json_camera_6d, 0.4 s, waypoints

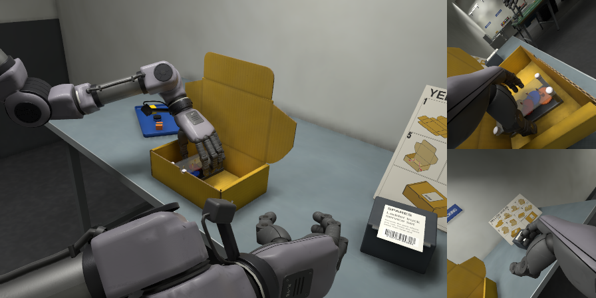R 93 96 475, 7 -21 98, 99 10 -5, 47, tips 15 16 125, 23 78 125, 5 78 125, -14 78 122, -35 79 110. L -69 38 940, 7 90 44, -68 -28 68, 79, tips 15 0 124, 25 -94 125, 5 -93 126, -15 -94 122, -37 -92 108. Base. Camera 1317, 4 -88 -47
{"right": {"position": [0.093, 0.096, 0.475], "rotation": [0.087, -0.973, -0.216, 0.994, 0.099, -0.047], "gripper": 0.047, "thumb": [0.015, 0.016, 0.125], "index": [0.023, 0.078, 0.125], "middle": [0.005, 0.078, 0.125], "ring": [-0.014, 0.078, 0.122], "little": [-0.035, 0.079, 0.110]}, "left": {"position": [-0.069, 0.038, 0.940], "rotation": [-0.728, 0.349, -0.590, -0.682, -0.276, 0.677], "gripper": 0.079, "thumb": [0.015, 0.000, 0.124], "index": [0.025, -0.094, 0.125], "middle": [0.005, -0.093, 0.126], "ring": [-0.015, -0.094, 0.122], "little": [-0.037, -0.092, 0.108]}, "base": [0.000, 0.000, 0.000]}

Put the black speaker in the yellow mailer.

{"right": {"position": [0.094, 0.096, 0.475], "rotation": [0.087, -0.973, -0.216, 0.994, 0.099, -0.047], "gripper": 0.047, "thumb": [0.015, 0.015, 0.125], "index": [0.023, 0.078, 0.126], "middle": [0.005, 0.078, 0.126], "ring": [-0.013, 0.078, 0.122], "little": [-0.035, 0.079, 0.110]}, "left": {"position": [-0.069, 0.026, 0.934], "rotation": [-0.727, 0.353, -0.590, -0.683, -0.278, 0.675], "gripper": 0.079, "thumb": [0.015, 0.001, 0.124], "index": [0.025, -0.094, 0.125], "middle": [0.005, -0.093, 0.126], "ring": [-0.015, -0.095, 0.122], "little": [-0.038, -0.093, 0.108]}, "base": [0.000, 0.000, 0.000]}
